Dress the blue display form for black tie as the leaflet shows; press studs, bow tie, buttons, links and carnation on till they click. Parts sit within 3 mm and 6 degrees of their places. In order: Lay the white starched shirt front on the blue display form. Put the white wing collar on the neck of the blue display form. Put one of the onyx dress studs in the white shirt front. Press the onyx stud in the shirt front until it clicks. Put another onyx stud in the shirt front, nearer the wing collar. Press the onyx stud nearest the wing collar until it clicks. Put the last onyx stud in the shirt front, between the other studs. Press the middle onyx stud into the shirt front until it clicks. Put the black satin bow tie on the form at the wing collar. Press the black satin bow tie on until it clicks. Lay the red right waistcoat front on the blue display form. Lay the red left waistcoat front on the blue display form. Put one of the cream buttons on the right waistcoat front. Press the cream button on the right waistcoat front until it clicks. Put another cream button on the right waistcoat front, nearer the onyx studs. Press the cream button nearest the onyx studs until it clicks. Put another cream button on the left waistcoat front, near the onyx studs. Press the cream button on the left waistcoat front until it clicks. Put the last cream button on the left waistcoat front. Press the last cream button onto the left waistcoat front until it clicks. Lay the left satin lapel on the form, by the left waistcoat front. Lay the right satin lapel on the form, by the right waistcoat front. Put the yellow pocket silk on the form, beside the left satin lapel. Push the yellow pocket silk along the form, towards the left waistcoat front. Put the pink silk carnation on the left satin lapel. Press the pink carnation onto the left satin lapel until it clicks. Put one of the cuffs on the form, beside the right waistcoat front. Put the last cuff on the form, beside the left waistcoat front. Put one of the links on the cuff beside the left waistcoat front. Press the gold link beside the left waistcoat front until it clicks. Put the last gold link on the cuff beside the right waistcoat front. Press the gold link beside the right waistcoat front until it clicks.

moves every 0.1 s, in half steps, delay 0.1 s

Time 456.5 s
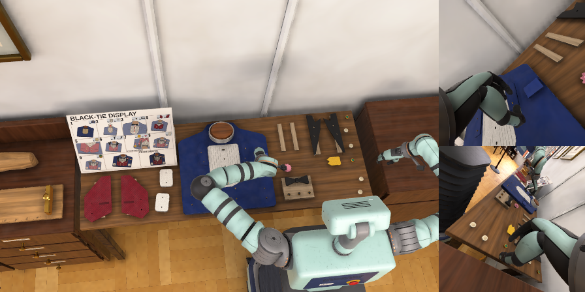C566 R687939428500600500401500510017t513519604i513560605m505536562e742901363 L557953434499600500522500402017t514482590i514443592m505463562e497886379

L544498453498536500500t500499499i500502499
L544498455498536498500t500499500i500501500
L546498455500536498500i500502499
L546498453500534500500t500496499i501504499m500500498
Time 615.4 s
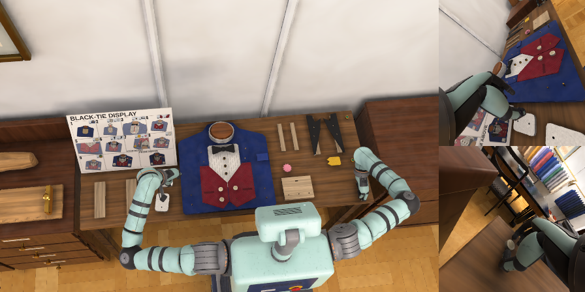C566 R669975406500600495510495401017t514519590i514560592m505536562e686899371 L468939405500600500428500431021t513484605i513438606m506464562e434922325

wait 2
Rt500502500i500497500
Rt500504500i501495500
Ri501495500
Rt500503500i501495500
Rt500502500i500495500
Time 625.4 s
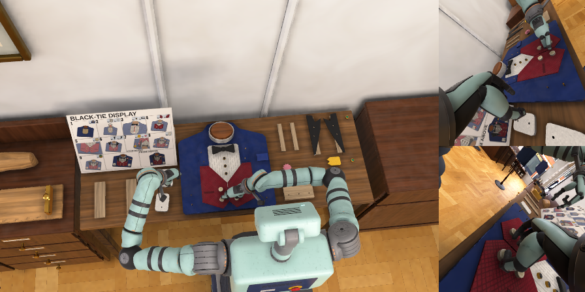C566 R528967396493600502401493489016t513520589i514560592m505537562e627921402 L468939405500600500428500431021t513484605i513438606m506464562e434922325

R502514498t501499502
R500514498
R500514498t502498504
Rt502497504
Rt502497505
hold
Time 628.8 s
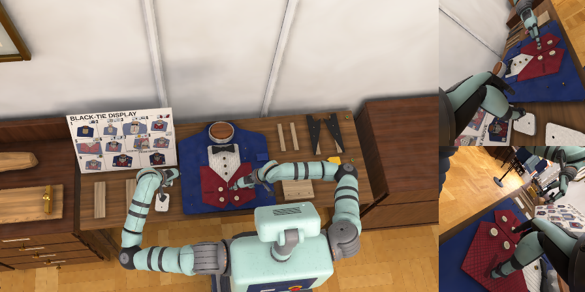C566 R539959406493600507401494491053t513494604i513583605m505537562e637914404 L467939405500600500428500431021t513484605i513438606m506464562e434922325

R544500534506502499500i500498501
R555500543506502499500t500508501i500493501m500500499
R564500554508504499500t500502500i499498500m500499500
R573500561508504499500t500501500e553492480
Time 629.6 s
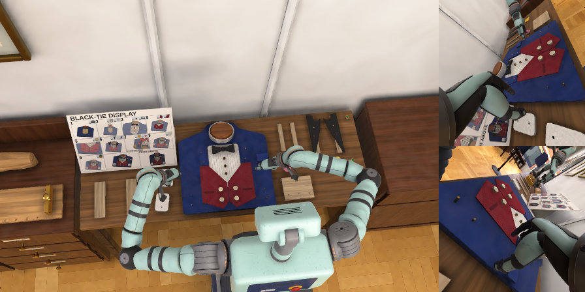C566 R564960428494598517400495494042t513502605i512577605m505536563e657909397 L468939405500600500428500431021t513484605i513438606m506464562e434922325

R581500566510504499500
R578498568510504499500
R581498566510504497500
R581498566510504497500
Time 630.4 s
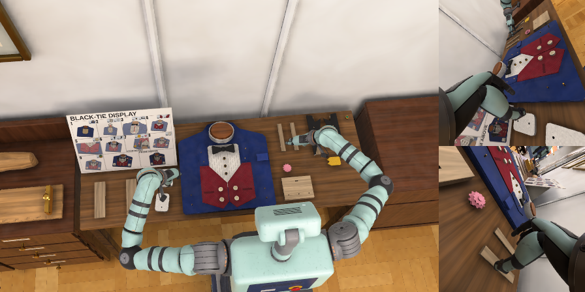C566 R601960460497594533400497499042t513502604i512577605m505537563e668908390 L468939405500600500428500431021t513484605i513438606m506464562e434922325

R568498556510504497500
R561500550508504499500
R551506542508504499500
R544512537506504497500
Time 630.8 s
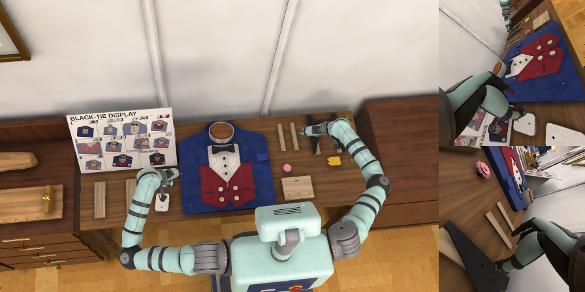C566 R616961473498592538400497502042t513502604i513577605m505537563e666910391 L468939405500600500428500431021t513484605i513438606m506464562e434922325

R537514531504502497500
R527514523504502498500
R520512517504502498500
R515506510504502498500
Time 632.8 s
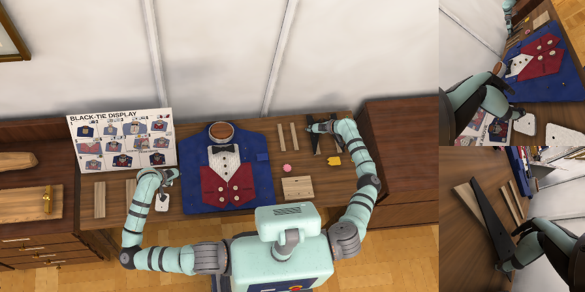C566 R625970481500591542400498504042t513502604i513577605m505537563e659916394 L468939405500600500428500431021t513484605i513438606m506464562e434922325

hold
R500498498
hold
hold
hold
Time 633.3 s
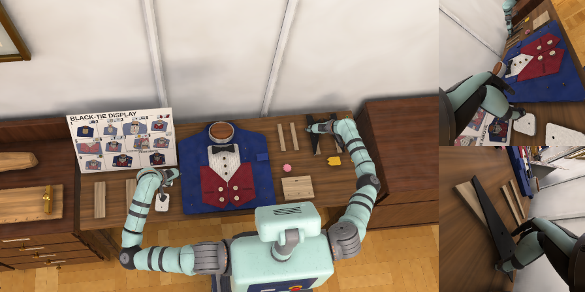C566 R625971481500591542400498504042t513502604i513577605m505537563e658916394 L468939405500600500428500431021t513484605i513438606m506464562e434922325

Rt500504500i500495500
hold
Rt500504500i500495500
Rt500504500i500495500
Ri500495500
Rt500499500i500499500
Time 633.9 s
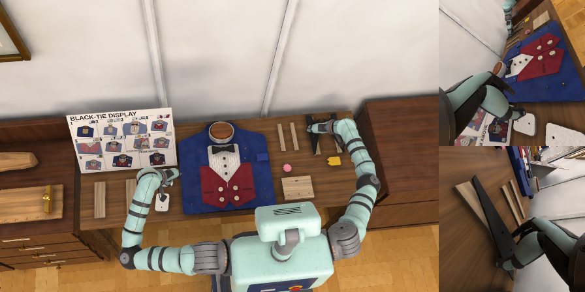C566 R625971481500591542400498504034t512507604i512570605m505537563e658916394 L468939405500600500428500431021t513484605i513438606m506464562e434922325

Rt500503500i500497500m500500499
Rt501508500i501493500m500500497
Ri501492500
Rt501509500i501491500m500500497
R500490498i500491499m500500497
R500478498
R495466495m500500497
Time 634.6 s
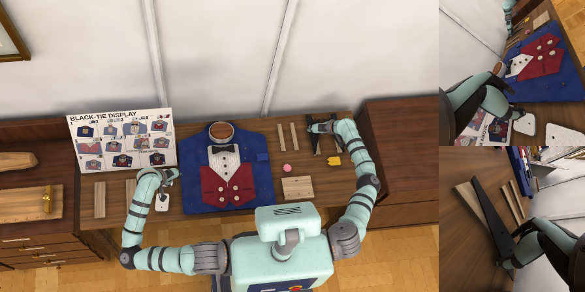C566 R625971481500591542400498504033t513507605i513569606m505537559e658916394 L468939405500600500428500431021t513484605i513438606m506464562e434922325

R483458490t500509499i501492499e516476498
R466454484
R450450478m500500498
R433458472
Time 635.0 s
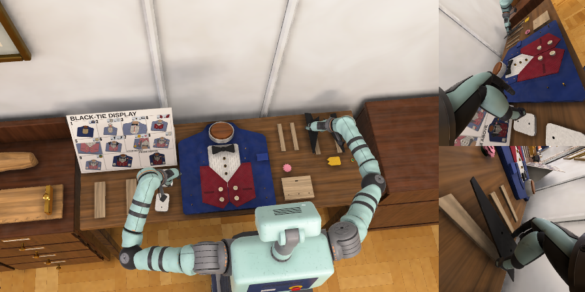C566 R621962479500591542400498504033t513507604i513569605m506537556e662911393 L468939405500600500428500431021t513484605i513438606m506464562e434922325

R417474466
R410486463m500501498
R408492463
R406496463e478494519
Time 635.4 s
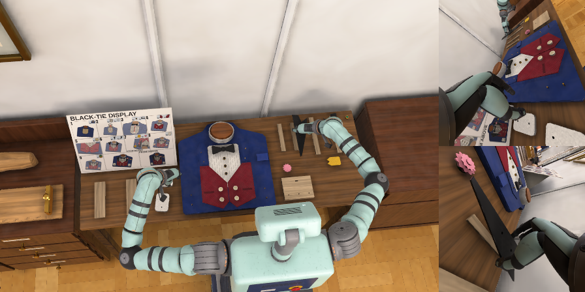C566 R603957473501591542400498505033t513507604i513569605m506537554e663908393 L468939405500600500428500431021t513484605i513438606m506464562e434922325

R408496463e471494521
R408496463e465498522
R406496463
R410498463
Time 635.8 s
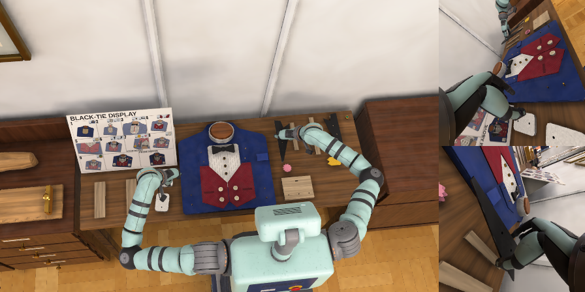C566 R585956466500591542400498505033t513507604i513569605m506538553e658907397 L468939405500600500428500431021t513484605i513438606m506464562e434922325

R413496465
R419496466
R427496469
R437502472
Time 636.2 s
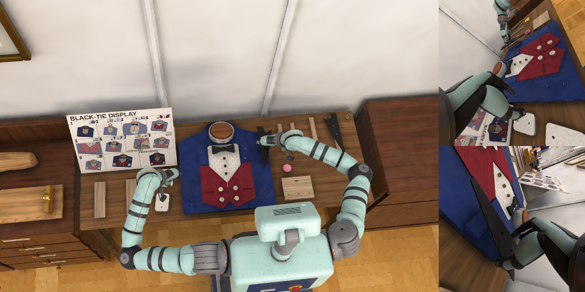C566 R563957458500591542400498504033t513507604i513569605m506538553e648908402 L467939405500600500428500431021t513484605i513438606m506464562e434922325

R445506475
R454510478
R462514481
R470512484
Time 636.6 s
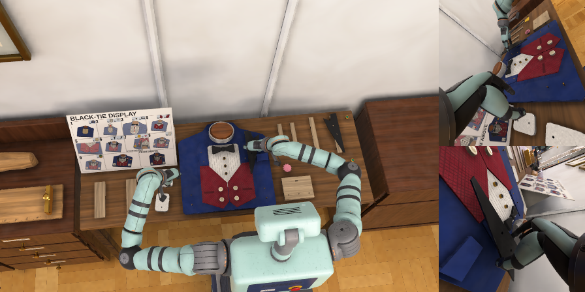C566 R550958453500591542400498504033t513507604i513569605m506538553e639911404 L467939405500600500428500431021t513484605i513438606m506464562e434922325

R479508489
R487504492
R495500495
R500498498
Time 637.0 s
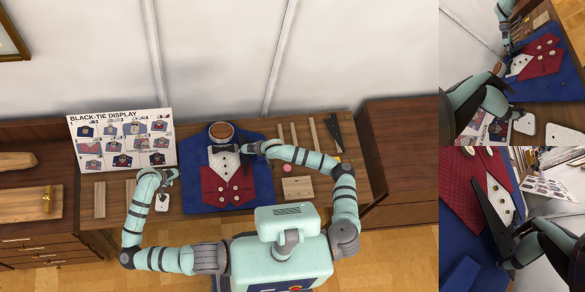C566 R544961450500591542400498504033t513507604i513569605m506538553e634913404 L467939405500600500428500431021t513484605i513438606m506464562e434922325

hold
R502496498500498500500
hold
hold
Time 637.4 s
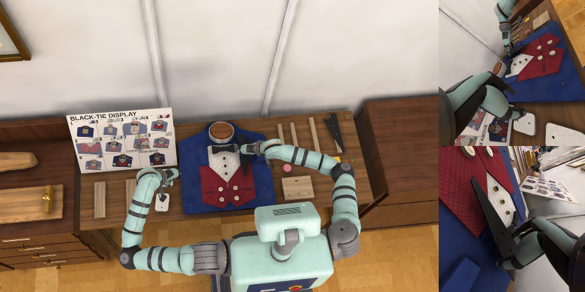C566 R544961450500591542400498503033t513507604i513569605m506538553e634913405 L467939405500600500428500431021t513484605i513438606m506464562e434922325

hold
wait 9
R506506499498502500500
R506514501496504500500
R504514500
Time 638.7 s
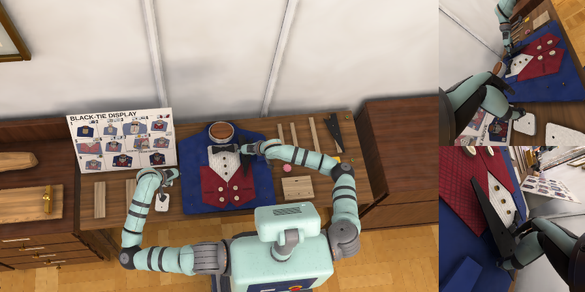C566 R544963451501591541400499504033t513507604i513569605m506538553e634913404 L467939405500600500428500431021t513484605i513438606m506464562e434922325

R502510498
R502508498
R502506498
R502504498
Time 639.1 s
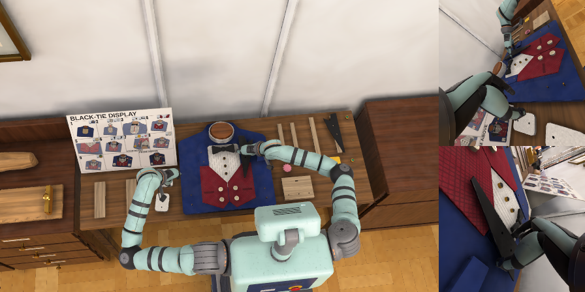C566 R545966451501591540400499505033t513507604i513569605m506538553e633915404 L467939405500600500428500431021t513484605i513438606m506464562e434922325

R502504498
hold
hold
hold
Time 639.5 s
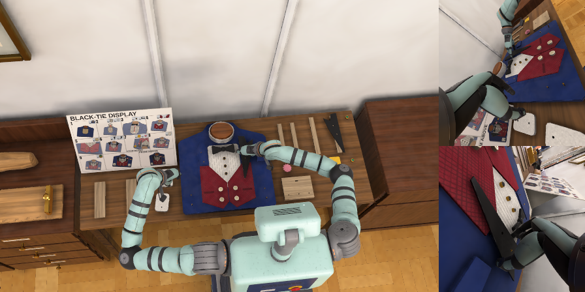C566 R545966451501591540400499505033t512507604i513569605m506538553e633916404 L467939405500600500428500431021t513484605i513438606m506464562e434922325

hold
hold
Rt500504500i500496500
Rt501500500i500500501
Rt500499500i500501500
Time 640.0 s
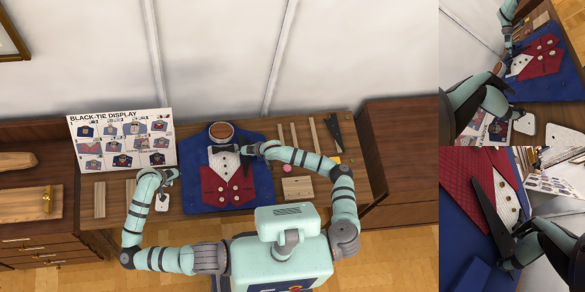C566 R545967451501591540400499505033t512507604i513569605m506538553e633916404 L467939405500600500428500431021t513484605i513438606m506464562e434922325

Rt500498500i500501500
Rt500497500i500502499
Rt500497500i500502500
Rt501494500i500505500m500499503
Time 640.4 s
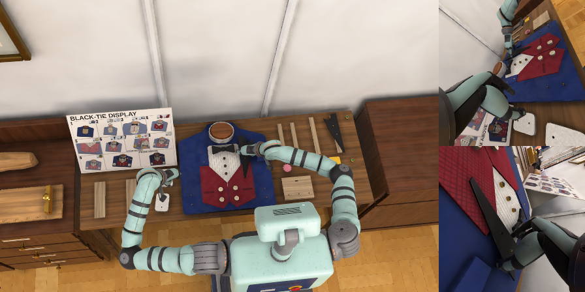C566 R545967451501591540400499505037t512505604i513571605m506538553e633916404 L467939405500600500428500431021t513484605i513438606m506464562e434922325

Rt501494500m500500505
Rm500500505
Rt501497500m500500505
R502490498500502502500m500499504
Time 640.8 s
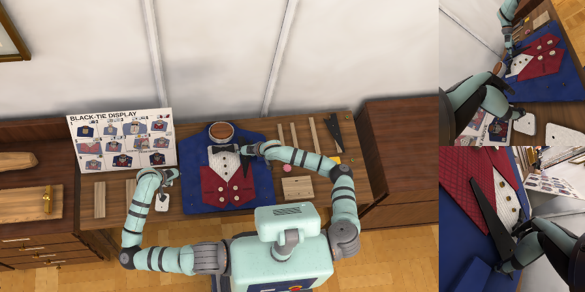C566 R545967451501591540400499505044t512500604i513576605m506537557e633916404 L467939405500600500428500431021t513484605i513438606m506464562e434922325

R504474498m500499504
R514466502498508502500t500503500
R529468508494522501500
R541472511490532501500
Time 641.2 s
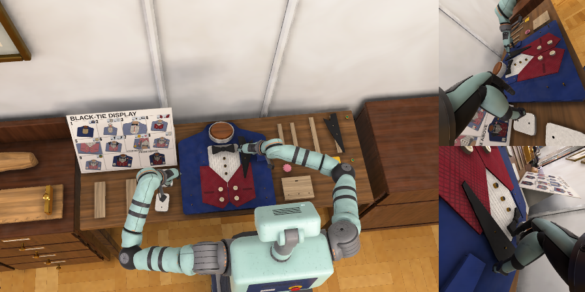C566 R547962451502592539401498511044t513500604i513576605m506536562e635914404 L467939405500600500428500431021t513484605i513438606m506464562e434922325

R545474513490534503500
R546478516492534503500
R547486514491534505500
R547492512491536507500
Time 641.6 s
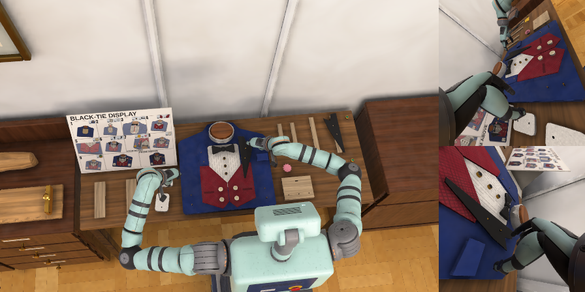C566 R556957455509595530407497536042t513501604i513576605m506536562e640911404 L467939405500600500428500431021t513484605i513438606m506464562e434922325

R547494514493536509500
R547496514493534509500
R547498514493534507500
R545498511495534507500
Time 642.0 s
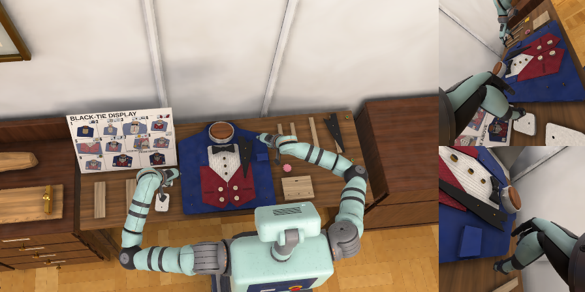C566 R565957457510597523418495557042t513501604i513576605m506536562e646912401 L467939405500600500428500431021t513484605i513438606m506464562e434922325

R547496514495534509500
R547498514493534509500
R547498514493534507500
R547498514493534507500
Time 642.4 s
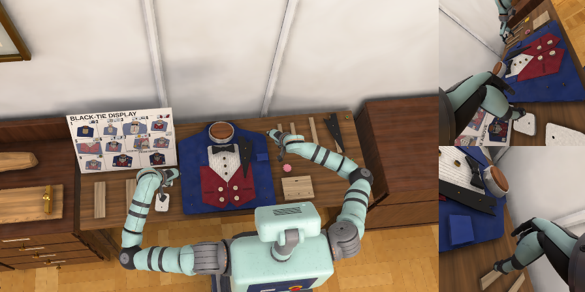C566 R575957460508599515436493577042t513501604i513576605m506536562e651913399 L467939405500600500428500431021t513484605i513438606m506464562e434922325

R547498512493534509500
R547496512495534509500
R547496514495534507500
R549498514493534507500
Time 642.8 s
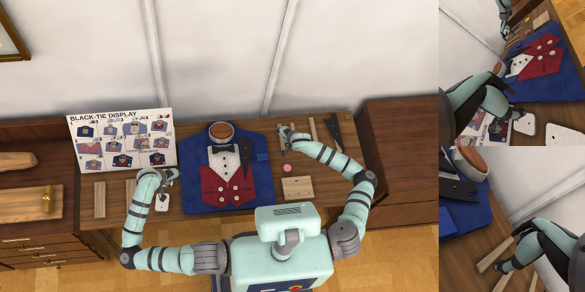C566 R586957464504600507462495592042t513501604i513576605m506536562e655913397 L468939405500600500428500431021t513484605i513438606m506464562e434922325

R547498514493534507500
R547498512495534507500
R547498512497534510500
R537498508499528508500
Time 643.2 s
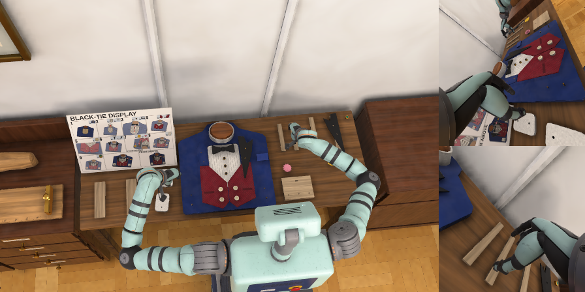C566 R596957467499600502488498599042t513501604i513576605m506536562e658913395 L468939405500600500428500431021t513484605i513438606m506464562e434922325

R518498502
hold
R500496498
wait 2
R522496505502514504500
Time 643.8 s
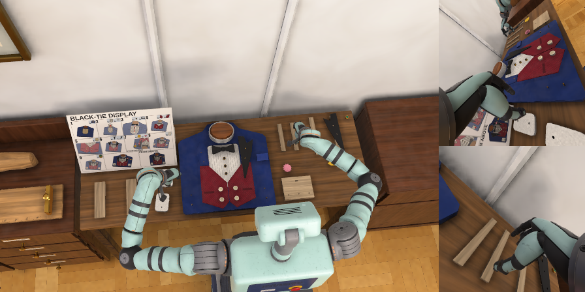C566 R600957468497600502497498600042t513501604i513576605m506536562e659913394 L468939405500600500428500431021t513484605i513438606m506464562e434922325

R541498509505530509500e513498493
R547498510505534509500
R547498510505534511500
R547498512505536511500
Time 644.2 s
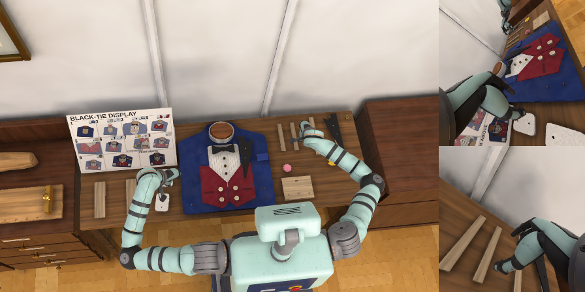C566 R606957470492600505514496599042t513501604i513576605m506536562e661913393 L468939405500600500428500431021t513484605i513438606m506464562e434922325

R547498512505536509500
R547498510505534509500
R547498510505534509500
R545498509505534509500
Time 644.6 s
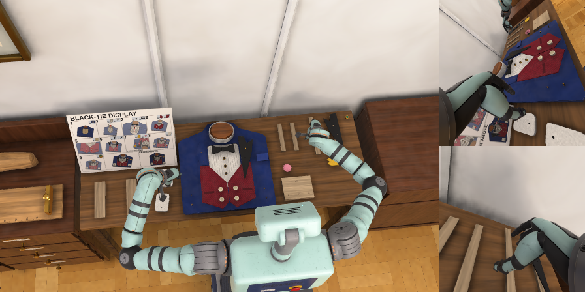C566 R615957473487599511538495592042t513501604i513576605m506536562e664914391 L468939405500600500428500431021t513484605i513438606m506464562e434922325

R545498509507534509500
R545498511507534509500
R547498512505534509500
R545498509505534509500
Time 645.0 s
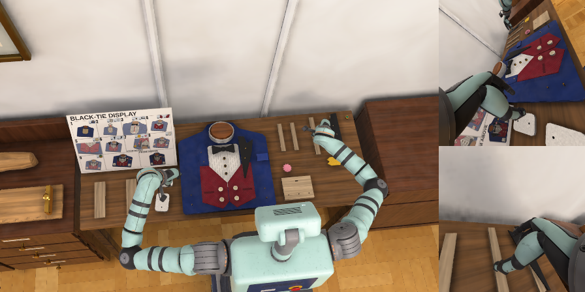C566 R626957476484597520563495577042t513501604i513576605m506536562e665915389 L468939405500600500428500431021t513484605i513438606m506464562e434922325

R545500509505536509500
R543502509505536509500
R543506509507534509500e494500503
R543514509507534507500
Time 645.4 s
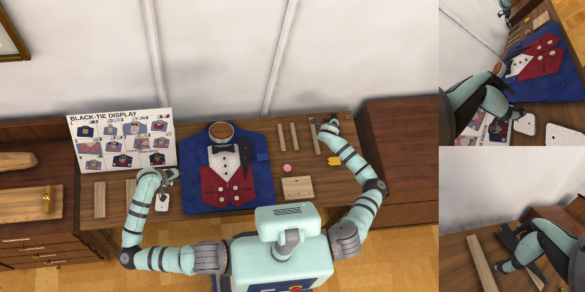C566 R635958479483595527580498560042t513501604i513576605m506536562e664917389 L468939405500600500428500431021t513484605i513438606m506464562e434922325

R543522509508532503500
R537526508508528503500
R531524508508524503500
R524518505506520501500
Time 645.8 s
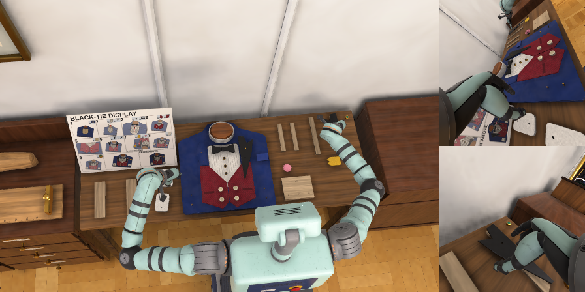C566 R644962481486593535592499538042t513501604i513576605m506536562e662918390 L468939405500600500428500431021t513484605i513438606m506464562e434922325

R518512502506514501500
R510506499504508500500
R504502498
R502498498500502500500
